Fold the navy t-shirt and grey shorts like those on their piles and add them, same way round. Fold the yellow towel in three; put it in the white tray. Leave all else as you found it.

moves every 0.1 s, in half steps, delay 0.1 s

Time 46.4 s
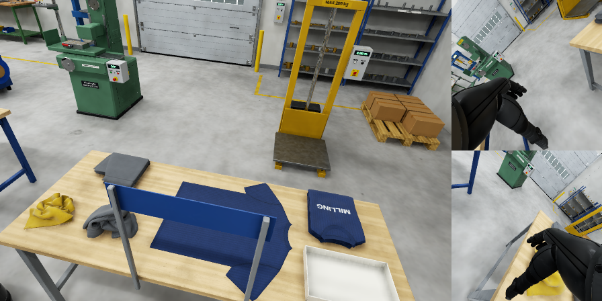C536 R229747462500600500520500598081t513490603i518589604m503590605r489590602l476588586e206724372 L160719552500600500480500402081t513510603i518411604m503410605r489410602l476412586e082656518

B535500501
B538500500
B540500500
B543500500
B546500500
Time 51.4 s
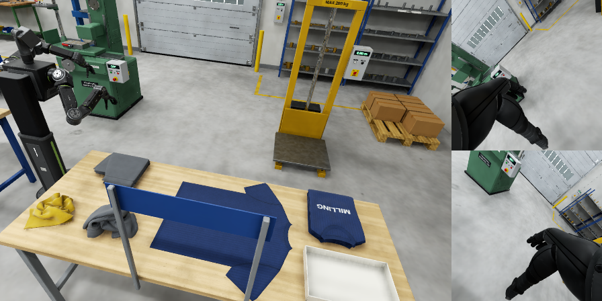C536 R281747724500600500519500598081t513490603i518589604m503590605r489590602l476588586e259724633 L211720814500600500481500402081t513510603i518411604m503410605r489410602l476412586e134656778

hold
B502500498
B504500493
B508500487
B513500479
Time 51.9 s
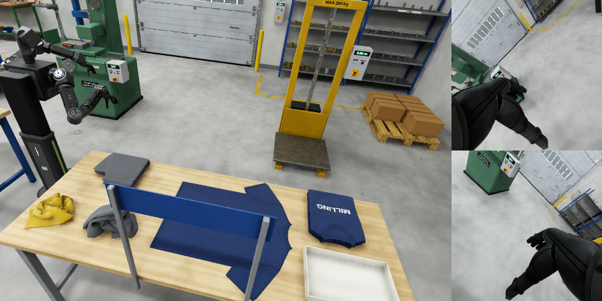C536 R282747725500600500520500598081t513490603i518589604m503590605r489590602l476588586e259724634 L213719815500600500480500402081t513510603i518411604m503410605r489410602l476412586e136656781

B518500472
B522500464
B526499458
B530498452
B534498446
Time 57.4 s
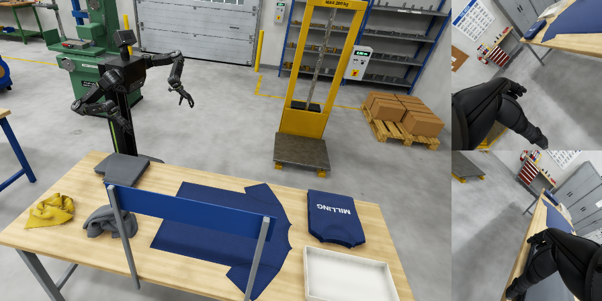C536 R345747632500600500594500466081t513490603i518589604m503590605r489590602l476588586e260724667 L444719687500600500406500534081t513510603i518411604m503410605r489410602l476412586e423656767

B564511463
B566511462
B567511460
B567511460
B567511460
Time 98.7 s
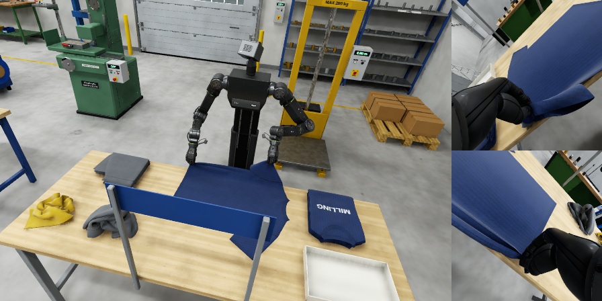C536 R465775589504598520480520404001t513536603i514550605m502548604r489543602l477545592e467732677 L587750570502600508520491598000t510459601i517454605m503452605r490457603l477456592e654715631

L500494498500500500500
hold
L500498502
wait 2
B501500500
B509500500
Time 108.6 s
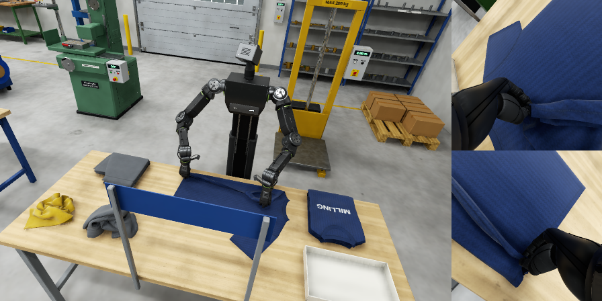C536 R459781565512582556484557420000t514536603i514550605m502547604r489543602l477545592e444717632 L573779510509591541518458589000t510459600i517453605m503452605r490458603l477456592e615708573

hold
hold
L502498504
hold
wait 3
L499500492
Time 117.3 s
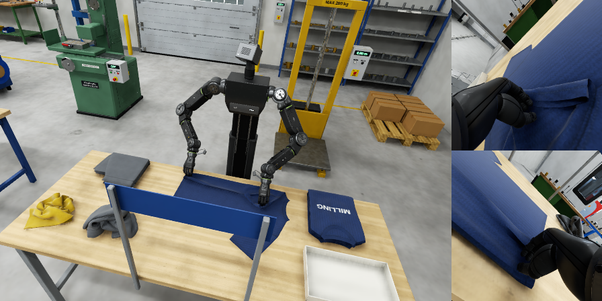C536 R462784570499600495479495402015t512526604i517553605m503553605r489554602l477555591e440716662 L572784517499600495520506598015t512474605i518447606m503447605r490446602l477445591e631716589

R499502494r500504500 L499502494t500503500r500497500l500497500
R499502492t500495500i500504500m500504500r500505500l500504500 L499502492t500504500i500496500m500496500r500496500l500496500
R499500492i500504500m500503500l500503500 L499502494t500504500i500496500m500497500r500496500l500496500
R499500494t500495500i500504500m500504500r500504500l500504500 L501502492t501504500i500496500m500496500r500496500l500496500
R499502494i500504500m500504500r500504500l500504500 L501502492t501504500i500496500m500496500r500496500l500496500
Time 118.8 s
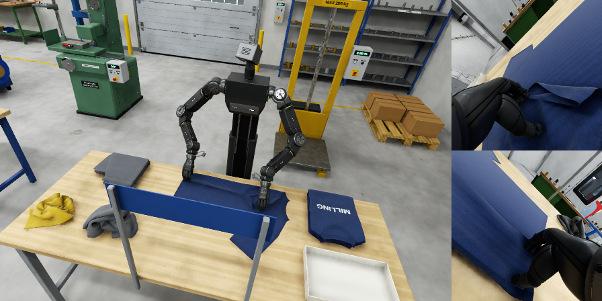C536 R461785565499600495479495402055t513504604i518572605m503572605r489573602l477575592e441718658 L571785512499600495520505598057t513496604i518426605m503428605r490428602l477425592e627716586

R501500494t500492500i500504500m500505500r500504500l500504499 L499500494t501509500i500492500m500495500r500495500l500496499
R501500494t500492499i500505500m500505500r500505500l499505498 L499500494t500507500i500494500m500496500r500496500
R499500494t500492499i500506500m500506500r500505500l500505498 L499500492t500508499i500494499m500495500r500494500l500494498
R499500494t500493499r500504500 L499500492i500499500m500496500l500495498
R499500492t500493499i500505500m500505500r500505500l500504498 L499500494t500507499i500499501m500494500r500495500l500495497
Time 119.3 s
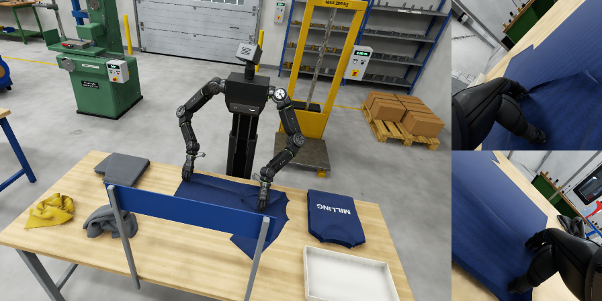C536 R461785564499600495479495402073t513494604i518580606m503580605r489580602l477581589e442718656 L570785510499600495520505598076t513506604i518415604m503421605r490419602l477420590e626716585

R499500492t500495499 L499500494t500505499i500501501
R499498492t500495498i500504500m500505500r501505500l500504498 L501500494t500505498i500498500m500495500r500495500l499496498
R499498494 L501500494t500503499
R499498494t500496498i500504499m500505500r500505500l500503498 L499500494t500504498i500496499m500495500r500495500l499494497
R499500494l500502499 L499498492t500502499
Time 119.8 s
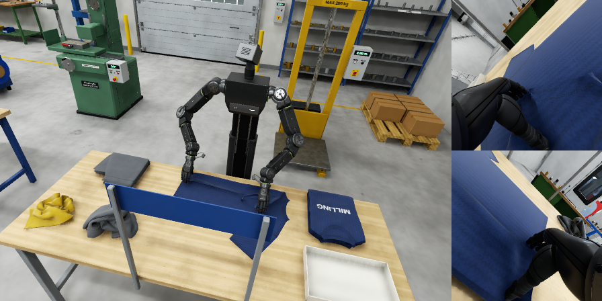C536 R460785562499600495479495402081t513487602i518586605m503586606r490587602l477586587e442718655 L570786509499600495520505598081t513513602i518413605m503414605r490413602l476415587e624716585

R501500494t500499500l500502499 L499498494
R500500496t500503502 Lt500499500
Rt500505502 Lt500497501
Lt500496502
Rt500504502 Lt500496502
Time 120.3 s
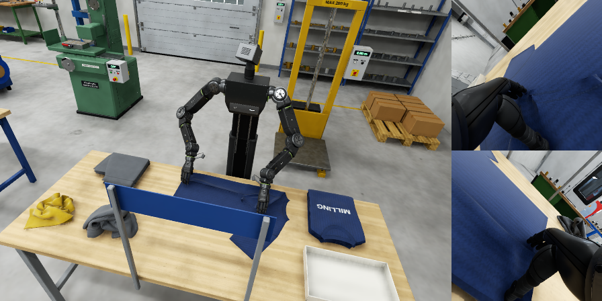C536 R460786561499600495479495402081t513487602i518589604m503589606r489590602l476588586e442719654 L570786508499600495520505598081t513514602i518411604m503410605r490410602l476412586e624716584

Lt500496501
hold
R500488500 L500490500
R500470500 L500470500t500498501
R498448496t500506502i500495501m500495500r500495500l500496502 L500448496502500500500t500488502i500509501m500506500r500506500l500504502
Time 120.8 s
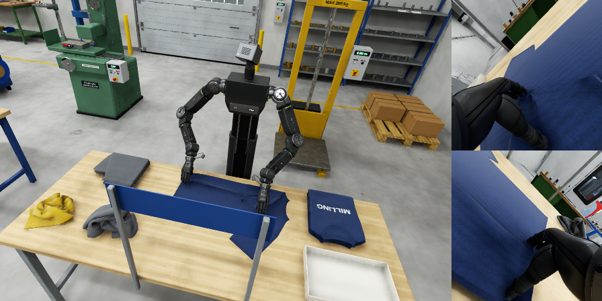C536 R460785561499600495479495402081t513490603i518589604m503589606r489590602l477588586e442718654 L570785508499600495520505598081t513510603i518411604m503410605r490410602l476412586e624716584

R495430492502498500500t500510501i500489501m500489500r500489500l500492504 L499428490504500500500t500484502i500514501m500511500r500511500l500508504
R490426479504498500500t500514501i500487501m500489500r500489500l500492504 L496426474t500486501i500514501m500512500r500511500l500508504
R483436460506498501500i500489500m500489500r500489500 L492434451506500501500t500491500i500510500m500512500r500511500
R475450438t499509500i500490500m500489500r500489500l500492502 L487450425506500499500t500498500i500504500m500506500r500510500l501507502
R469464417506500499500t500501500i500500499m500499500r500494500 L483464400t500497500i500503500m500505500r500505500l501508502
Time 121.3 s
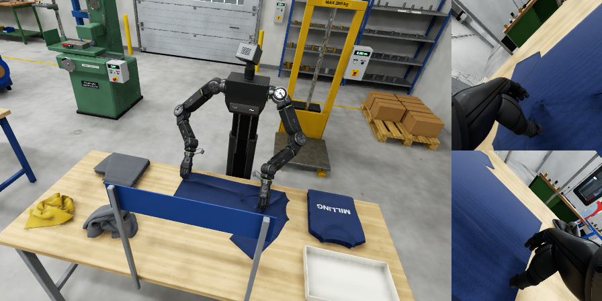C536 R458773557499600497480497402056t513505605i518573606m503575606r489575602l477579590e438714650 L569773503499600497520503598053t513493605i518429606m503426605r490425602l476421590e624711579

R468476411t500514499i500494500m500497500r500495500l500493501 L479476392504500498500t500495500i500503500m500501500r500503500l500505501
R471484417t500502500i500497500m500496500 L483484398t501482497i500509499m500505499l500502500
R479490440t500501500 L487490425502500500500t500500499i500500499m500502500l500501500
R489492467500500500500t500498500 L492492457i500497500
R495494486 L498494482
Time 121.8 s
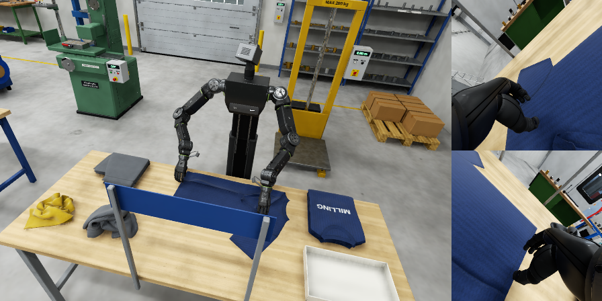C536 R452769542500600500480500402044t513511605i518567606m503568606r489568603l477570592e440714638 L565770484500600501520499598040t513485604i518433605m503430605r490429602l477428592e607705569

hold
L502498500498500500500
hold
hold
B502500500
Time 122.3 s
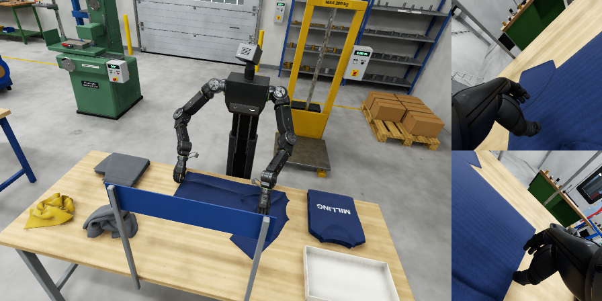C536 R452769540500600500480500402044t513511605i518567606m503568606r489568603l477570592e440714637 L565769482500600500520500598048t513491604i518430605m503430605r490430602l477428592e606704568

B510500500
B520500500
R500502498 B531500500
B539500500
B547500500
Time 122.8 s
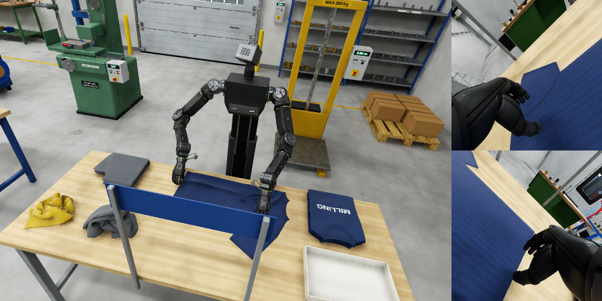C536 R450769532500600499480499402044t513511605i518567606m503568606r489568603l477570592e438714625 L563769474500600500520500598048t513491604i518430605m503430605r490430602l477428592e603704557

B551500499
B553500499
B551500500
L501496506 B548500500
B542500500
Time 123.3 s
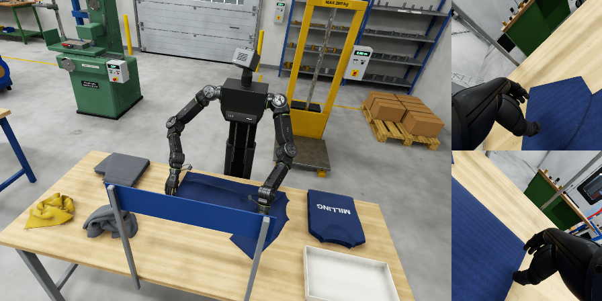C536 R444769506500600500480500402044t513511605i518567606m503568606r489568603l477570592e432714600 L557769448500600500520500598048t513491604i518430605m503430605r490430602l477428592e598704532

B535500500
B526500500
B515500500
hold
hold
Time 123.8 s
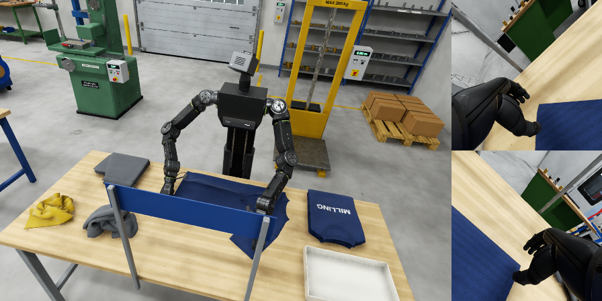C536 R441769492500600500480500402044t513511605i518567606m503568606r489568603l477570592e429714590 L554770434500600500520500598048t513491604i518430605m503430605r490430602l477428592e597705520

hold
hold
hold
hold
hold
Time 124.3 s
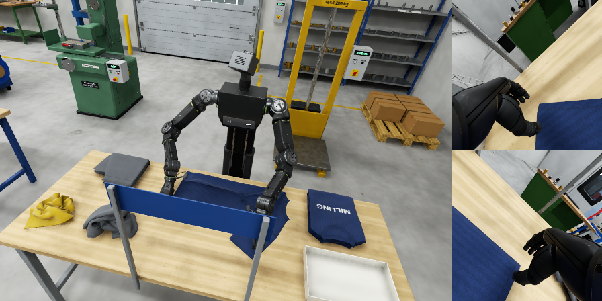C536 R441769493500600500480500402044t513511605i518567606m503568606r489568603l477570592e430714589 L554769435500600500521500598048t513491604i518430605m503430605r490430602l477428592e596704520

hold
hold
hold
hold
R500518502 L500518502
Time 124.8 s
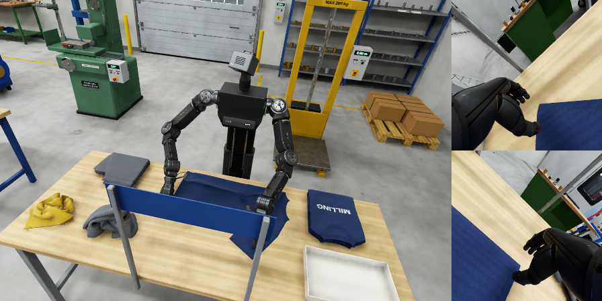C536 R441769493500600499480499402044t513511605i518567606m503568606r489568603l477570592e430714589 L554769435500600500520500598048t513491604i518430605m503430605r490430602l477428592e596705520

R500538502 L500538502
R500556504502500500500 L500554502502500500500
R500562504 L500560500
R500564504502500500500 L498560498
R500562504502500500500 L498550500500500498500e381470488
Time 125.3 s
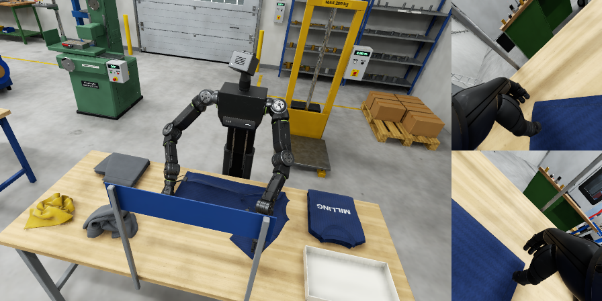C536 R441777493500600500480500402044t513511605i518567606m503568606r489568603l477570592e433716588 L554778434499600501521499598048t513491604i518430605m503430605r490430602l477428592e586705520

R500544504 L499532506e398470491
Le434476494
R502508504
hold
hold
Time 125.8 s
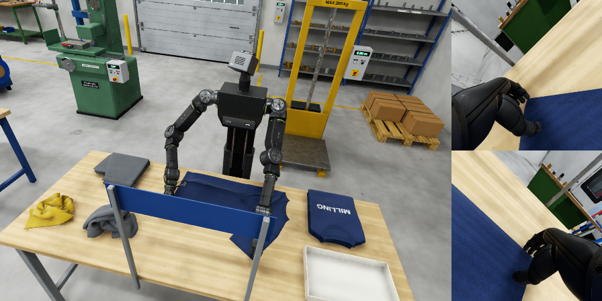C536 R441784493500600501480501402044t513511605i518567606m503568606r489568603l477570592e435718587 L554783434500600501521499598048t513491604i518430605m503430605r490430602l477428592e574701519

hold
L502498504
R502500500 L501500506
R502502502 L501500508
R502502502
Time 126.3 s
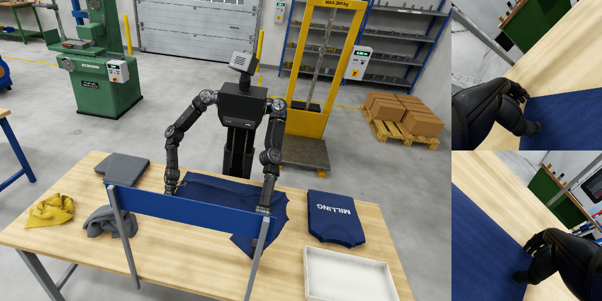C536 R441785493500600501480501402044t513511605i518567606m503568606r489568603l477570592e435718587 L554784434500600501521499598048t513491604i518430605m503430605r490430602l477428592e573701519

L503498508
hold
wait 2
L502496504
hold
L502496502
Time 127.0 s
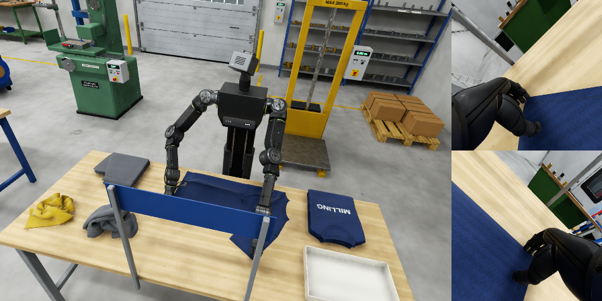C536 R441785494500600501480501402044t513511605i518567606m503568606r489568603l477570592e435718587 L554784434500600501521499598048t513491604i518430605m503430605r490430602l477428592e573701519

Le534516499
Le550522498
Le556524499
L503498508e546522500
Le538520499
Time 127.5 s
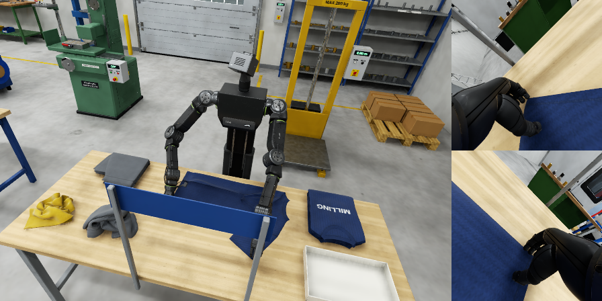C536 R441785494500600501480501402044t513511605i518567606m503568606r489568603l477570592e434720588 L554784434501600501521499598048t513491604i518430605m503430605r490430602l477428592e581705519

Re494512497 Le534518499
Re494512497 Le530518499
Re494514497 Le526518498
Re494516497 Le524518498
Re494516499 Le522516498
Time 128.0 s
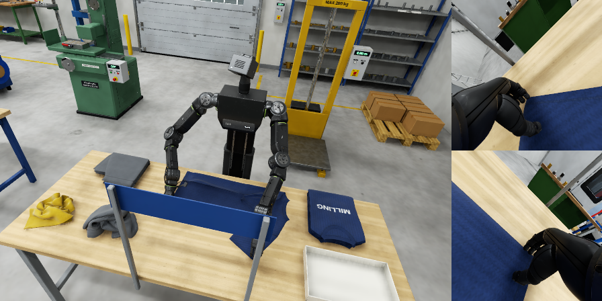C536 R441785494500600501480501402044t513511605i518567606m503568606r489568603l477570592e433722588 L554784434501600501521499598048t513491604i518430605m503430605r490430602l477428592e588708519

Re494516499 Le520516498
Re494516497 Le516516497
Re494516497 Le514516497
Re494514497 Le512516497
hold
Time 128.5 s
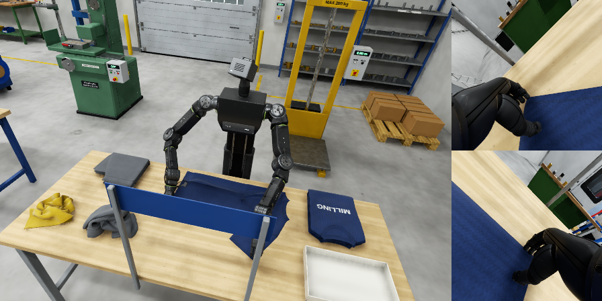C536 R441785494500600501480501402044t513511605i518567606m503568606r489568603l477570592e431725589 L554784434501600501521499598048t513491604i518430605m503430605r490430602l477428592e592712518

Re494512497 Le510512497
hold
Re496514498 Le506512497
hold
hold
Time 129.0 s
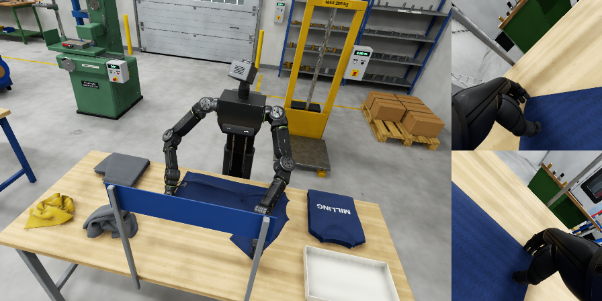C536 R441785494500600501480501402044t513511605i518567606m503568606r489568603l477570592e430727589 L554783434500600501521499598048t513491604i518430605m503430605r490430602l477428592e595714518

hold
Re500504496 Le498504498
hold
hold
hold
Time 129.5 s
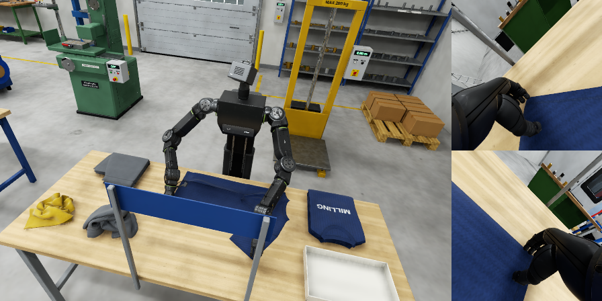C536 R441785494500600501480501402044t513511605i518567606m503568606r489568603l477570592e430728589 L554783434500600501521499598048t513491604i518430605m503430605r490430602l477428592e595714518

hold
L500500504
R500502500 L502502504
R502504500 L502506504
R502506502 L502506502
R502508502 L500508502
R502508502 L500508502
